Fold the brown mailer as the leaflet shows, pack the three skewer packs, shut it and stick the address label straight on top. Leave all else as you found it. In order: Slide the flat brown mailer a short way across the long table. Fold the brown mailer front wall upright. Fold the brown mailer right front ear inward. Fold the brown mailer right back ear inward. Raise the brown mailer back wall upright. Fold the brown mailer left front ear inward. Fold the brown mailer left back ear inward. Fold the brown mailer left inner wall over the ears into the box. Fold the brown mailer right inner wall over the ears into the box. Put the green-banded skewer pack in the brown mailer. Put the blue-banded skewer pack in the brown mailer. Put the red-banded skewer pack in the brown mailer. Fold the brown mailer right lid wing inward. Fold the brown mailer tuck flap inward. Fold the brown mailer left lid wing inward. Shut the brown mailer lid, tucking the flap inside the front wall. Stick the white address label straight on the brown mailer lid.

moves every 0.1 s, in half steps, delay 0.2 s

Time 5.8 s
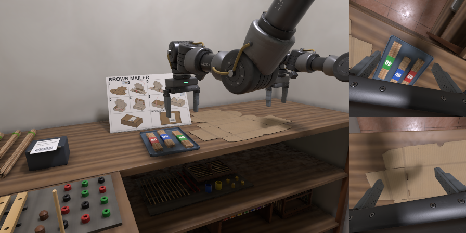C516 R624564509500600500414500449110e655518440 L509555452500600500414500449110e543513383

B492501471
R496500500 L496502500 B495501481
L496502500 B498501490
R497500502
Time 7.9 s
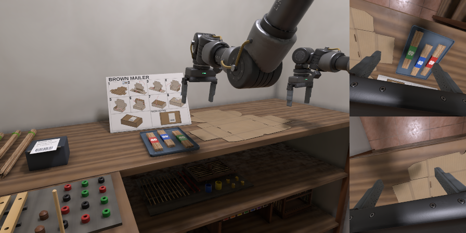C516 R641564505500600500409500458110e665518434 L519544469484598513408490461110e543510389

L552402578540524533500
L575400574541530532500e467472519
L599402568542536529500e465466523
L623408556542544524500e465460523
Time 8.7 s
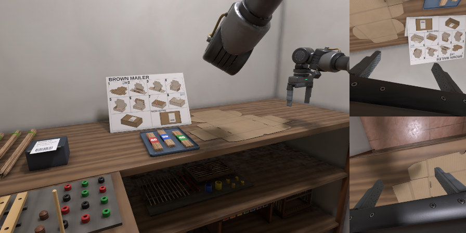C516 R641564505500600500409500458110e665518434 L548510495468566567406467488110e531499396

L651498445508568521500e470438531
L625524425499566522500e470436529
L596546410491560524500e471438526
L564562403484554525500e474440522
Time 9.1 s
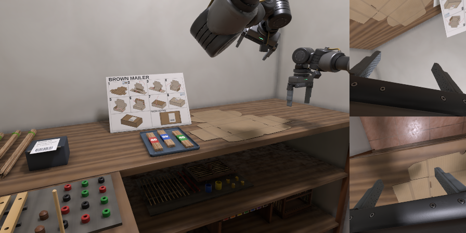C516 R641564505500600500409500458110e665518434 L581503490494553585416452524110e524487403

L535568401481546523500e477442516
L508570403478536522500e477448513
L491566408478530522500e481452511
L478556422480524521500e485456511
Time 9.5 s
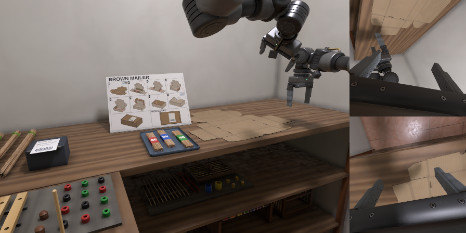C516 R641564505500600500409500458110e665518434 L596515469517562576442444559110e517473408

L474546434480518518500e489464509
L474534451486512515500e492472507
L482522469490508510500e496480505
L491512484494504506500
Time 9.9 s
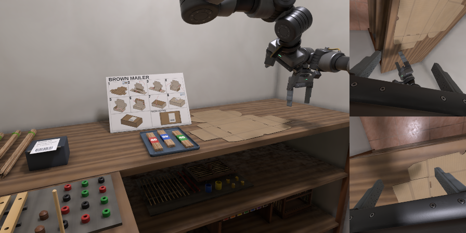C516 R641564505500600500409500458110e665518434 L592525455519573566458445572110e515468409

L497504495
hold
L500500500
hold
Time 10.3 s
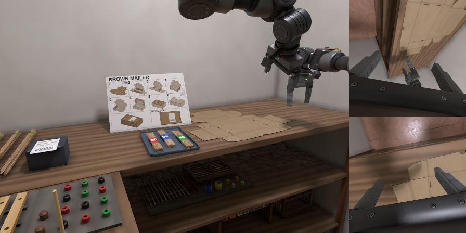C516 R641563505500600500409500458110e665518434 L590528451517577562463447576110e514465409

hold
R497498502500498500500
R489492509504494500500
R475484517509488499500
R460474527514482501500
R443462537517474502500
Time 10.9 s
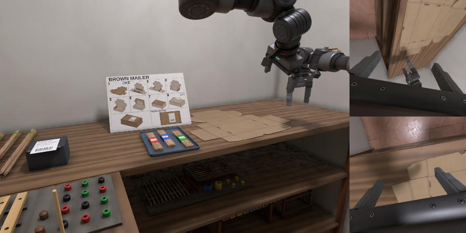C516 R640563506500600501410501456110e665518434 L590528451517577562463447576110e514465409

R428452544523466500500
R414444547527460498500
R402434547531454498500
R391426547533448497500
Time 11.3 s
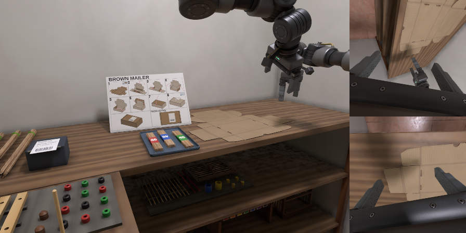C516 R629556513499599512419506442110e663515439 L590528451517577562463447576110e514465409

R382420540536442495500
R374416534540438493500e480462542
R371414524542434489500e480460542
R366416513543430487500
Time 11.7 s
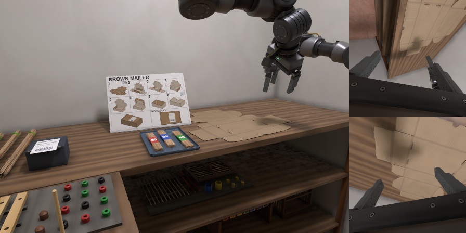C516 R608542522493594533444524421110e659508447 L590528451517577562463447576110e514465409

R372422502543428482500
R376430493544426479500
R387442484543426475500
R399454477543426471500
